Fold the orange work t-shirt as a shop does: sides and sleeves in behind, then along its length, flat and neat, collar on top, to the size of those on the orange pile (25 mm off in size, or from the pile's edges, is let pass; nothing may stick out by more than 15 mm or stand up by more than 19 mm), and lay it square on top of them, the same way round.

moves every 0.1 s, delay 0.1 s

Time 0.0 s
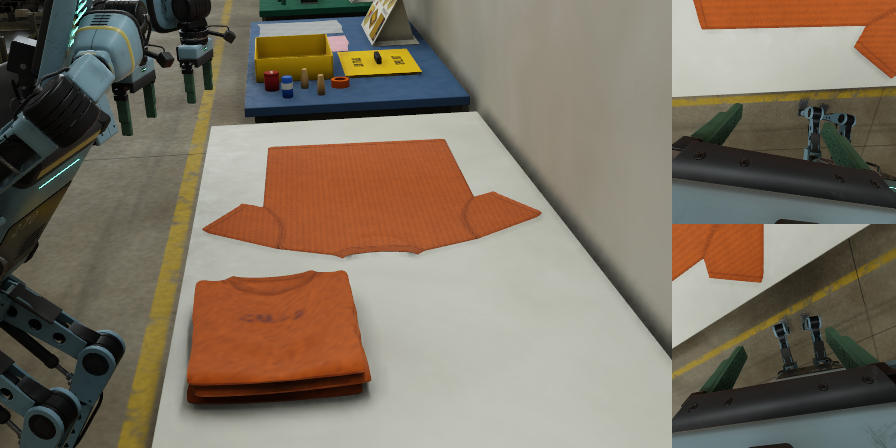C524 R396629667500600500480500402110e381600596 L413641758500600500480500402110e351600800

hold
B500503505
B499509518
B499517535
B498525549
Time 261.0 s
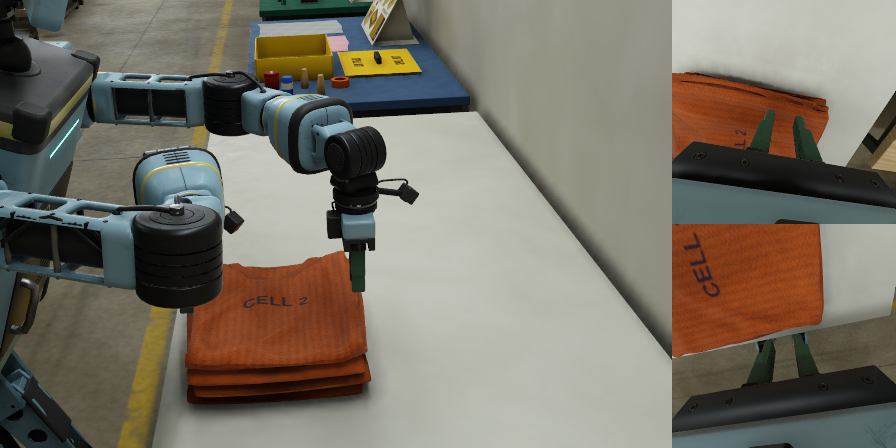C524 R439660532500600500508500400020e454600457 L504661543499600500505500400020e453600602

R502517497500501500497 L498517484500501499496
R502517497 L499517489
R501516498 L499517494500500500500
R501515499 L500516496e498505492
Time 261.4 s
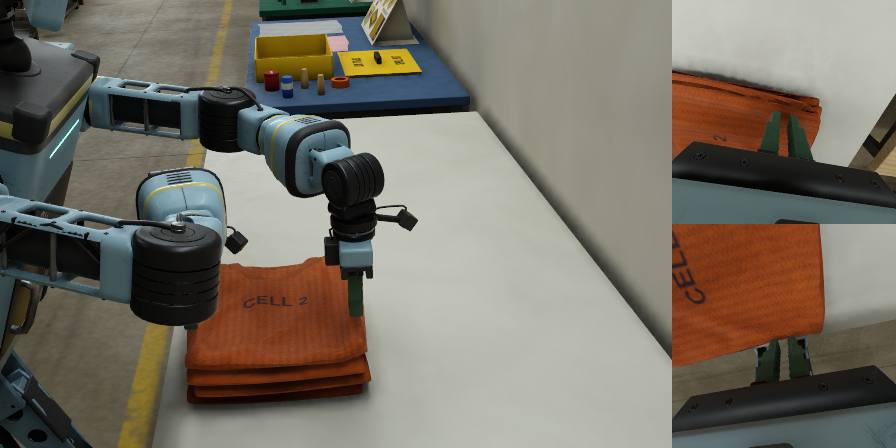C524 R440667530500600500507500400012e453604455 L503668537500600500504500400012e452605594

R500515500 L500515498
R500513500 L500513498
R500512499 L499512499
R500510499 L500510499
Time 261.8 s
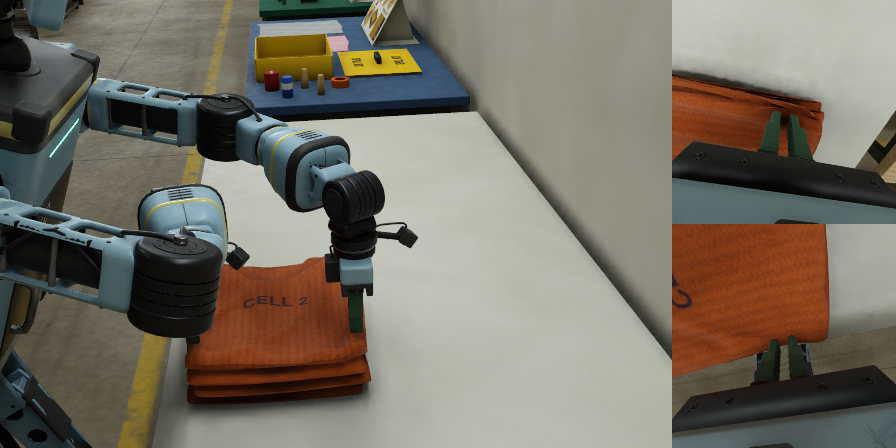C524 R440673530500600500507500400012e453608455 L503674536500600500504500400012e451607592

R500508500 L500509499
R500505500
hold
hold
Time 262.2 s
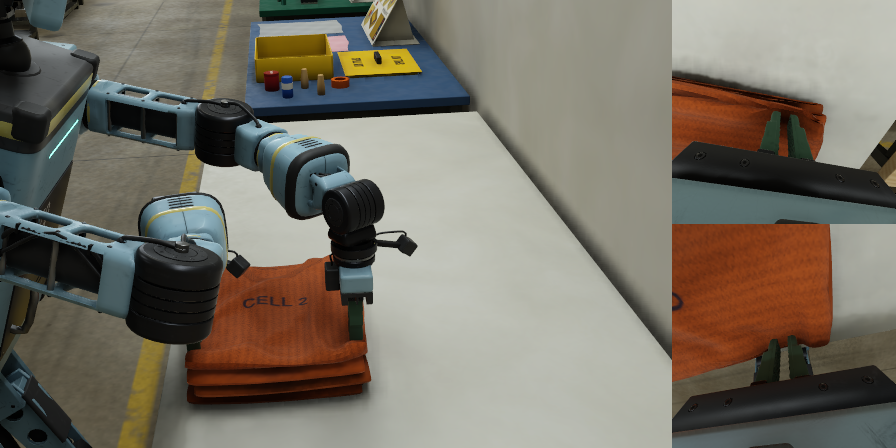C524 R440676530500600500507500400012e452610455 L503677536500600500504500400012e450609591

L501501500
hold
hold
R501502500 L500502500
R501504500 L501504500
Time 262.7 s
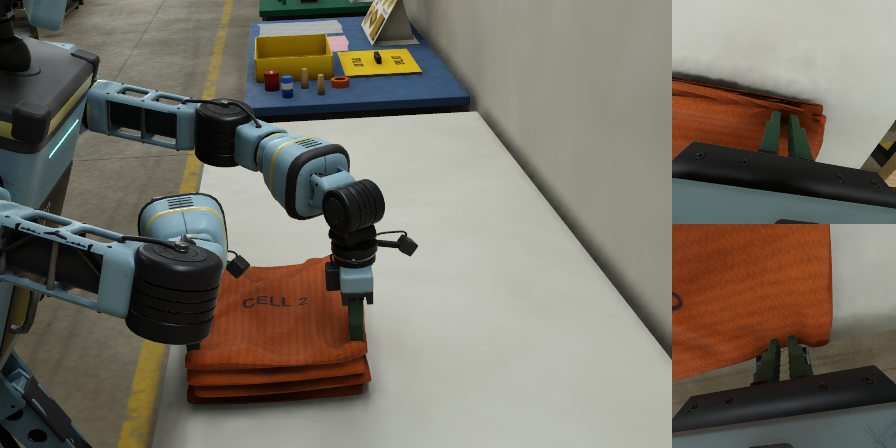C524 R440676530500600500507500400012e452610455 L503677536500600500504500400012e450609590

hold
hold
hold
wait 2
R500502500500500501540 L500502500500500500540
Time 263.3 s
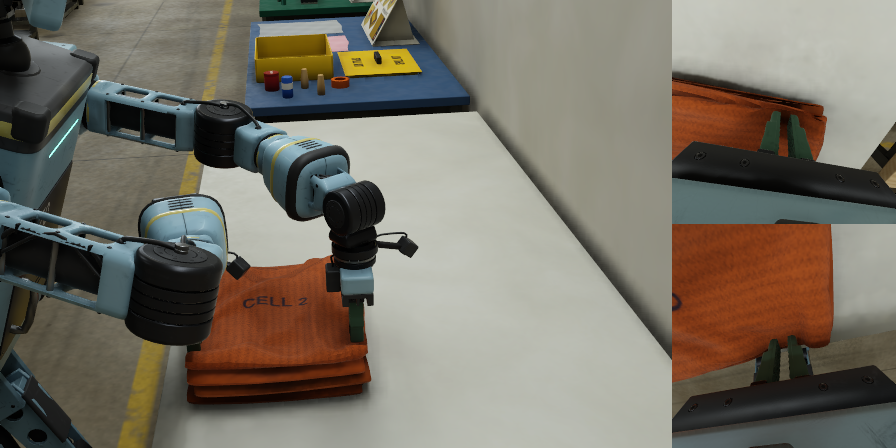C524 R440677530500600500507500400012e452611455 L503678536500600500504500400012e450610590

hold
hold
hold
hold
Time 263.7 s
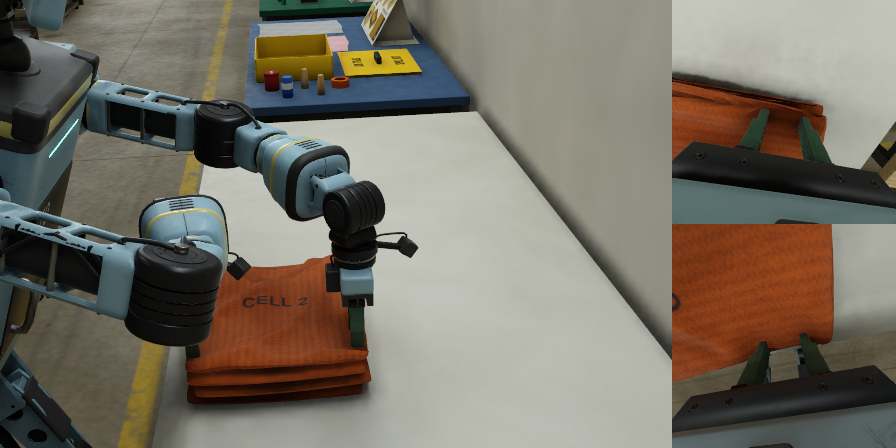C524 R440677530500600500507500400050e452611455 L503678535500600500504500400050e450610590

hold
R501502499
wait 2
R500502500500500500540 L501502501501500500540
L501502501501500500540
L500502501500500500537
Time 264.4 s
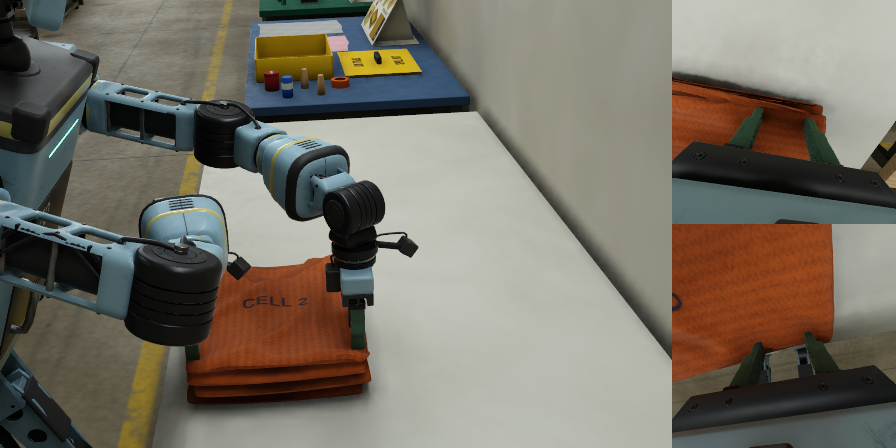C524 R440677530500600500507500400063e452611455 L503678535500600500504500400064e450610590

hold
hold
hold
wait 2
R500492500e502491501 L500491502
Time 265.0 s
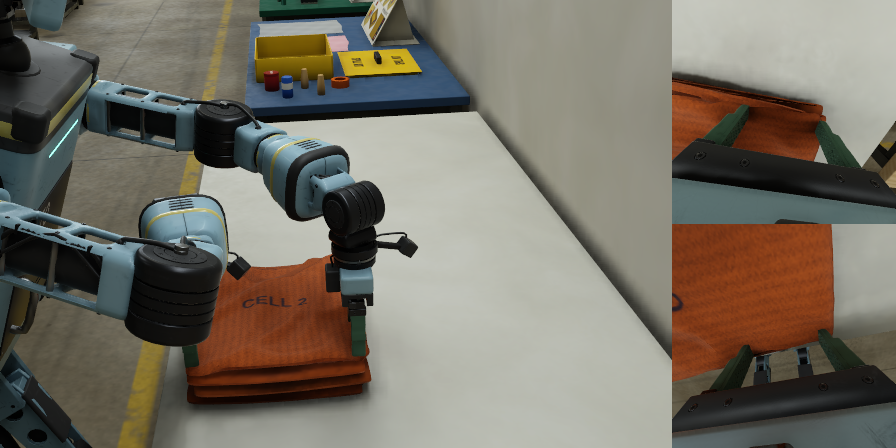C524 R440677530500600500507500400091e452611455 L503678535500600500504500400093e450610590

R500482501499500500492 L500481503500500500492
R500479503 L501478504
R499482507500499500490 L499483507500500500490
R498486513500499500483 L499487514500500500481
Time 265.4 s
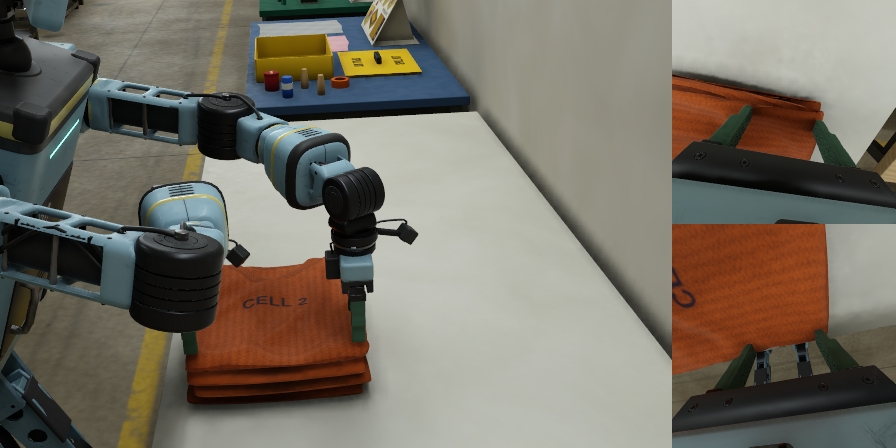C524 R440671530500600500507500400083e453606455 L503672537500600500504500400085e451607593

R497489520500499500475 L499490522500500500473
R496492525500499500500 L498493528e504492530
R496495527500498500478 L498495529500500501478
R496498526 L498499528
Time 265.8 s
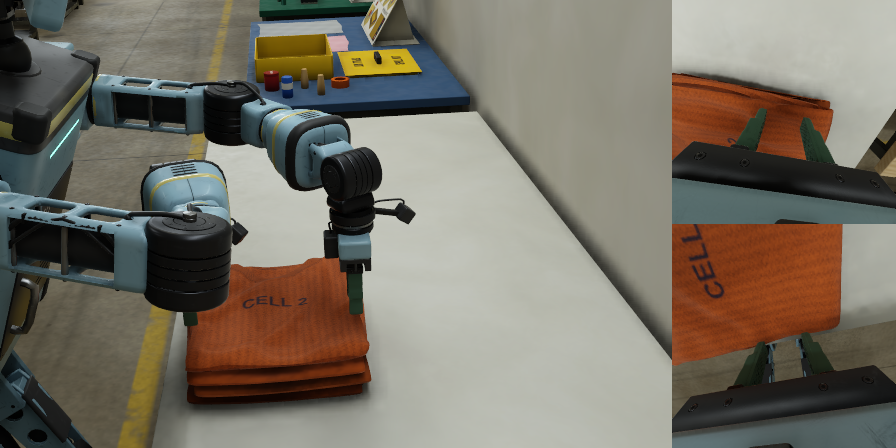C524 R439666538500600500509500400048e456604464 L503667545501600500504500400048e453603603

R496501525500499500477 L498502526500500500478
R496503525500498500500 L498505526
R496504524 L498506525
R497503515501499500500 L499504516
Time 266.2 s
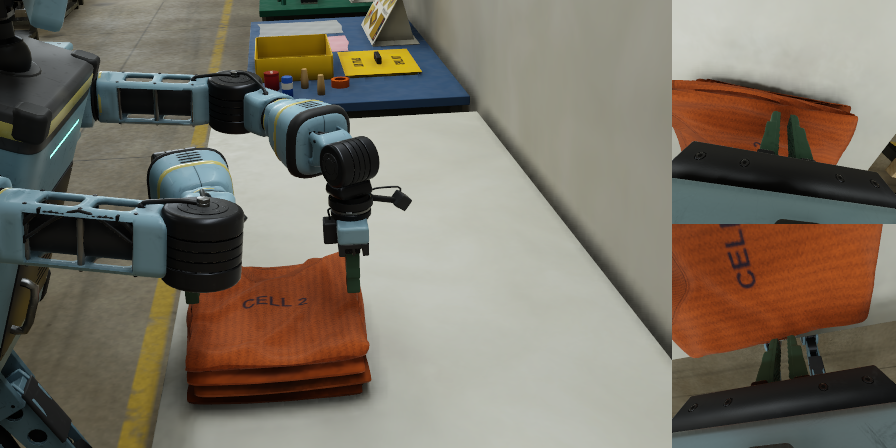C524 R438666549500600499511499401011e458605476 L502667557500600500504500400012e453603615

hold
hold
R500501499
hold
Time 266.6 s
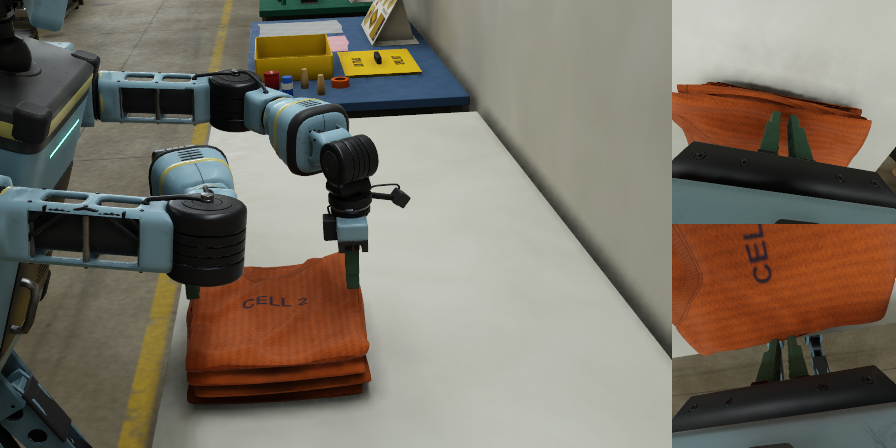C524 R437666553500600500512500401011e458606479 L502668561500600500504500400012e452604619

hold
hold
R500500500
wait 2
R500505500e500499501 L500504500
